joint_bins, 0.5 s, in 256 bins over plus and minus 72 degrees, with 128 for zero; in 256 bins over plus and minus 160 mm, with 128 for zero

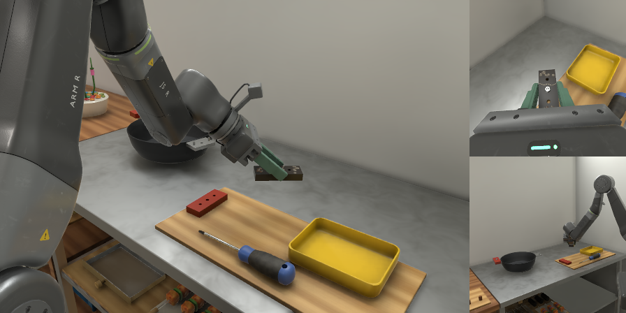R joints -75 39 104 -74 47 -51, 363 456 976, 74 7 -67, 8 -100 -1, 36. Torso joints 458. Base. Camera 295 -232 1312, -2 91 -41, 100 3 1

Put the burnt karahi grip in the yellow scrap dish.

146 129 133 127 132 139 61 128 128 128 128
